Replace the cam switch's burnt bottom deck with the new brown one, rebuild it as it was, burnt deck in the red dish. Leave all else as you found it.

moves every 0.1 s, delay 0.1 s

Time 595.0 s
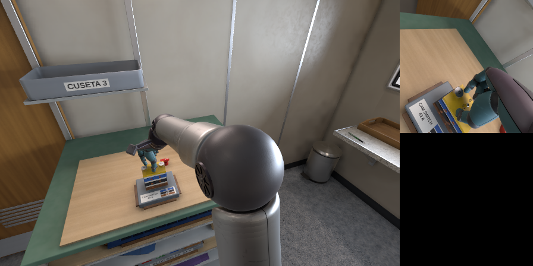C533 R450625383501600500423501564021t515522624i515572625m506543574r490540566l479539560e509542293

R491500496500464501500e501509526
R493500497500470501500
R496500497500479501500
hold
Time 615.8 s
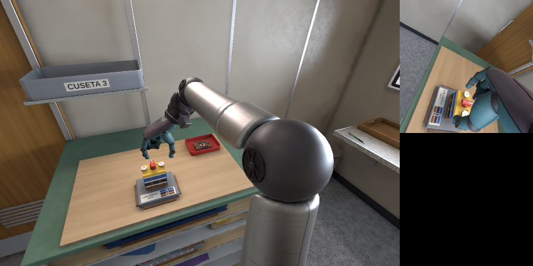C533 R465602370499600500400499491040t515509624i515585625m507543574r490540566l478540559e524541294

hold
hold
hold
hold
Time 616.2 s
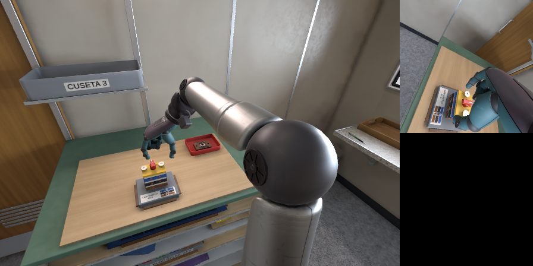C533 R465602370500600500400500492040t515509624i515585625m507543574r490540566l478540559e524541294

hold
hold
hold
hold
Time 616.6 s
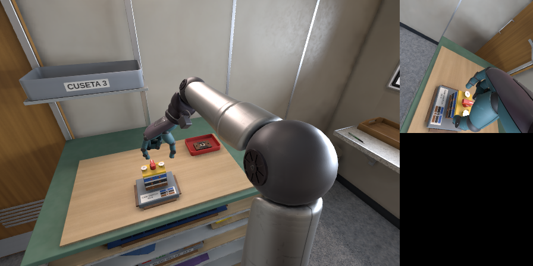C533 R465602370500600500400500492040t515509624i515585625m507543574r490540566l478540559e524541294

done
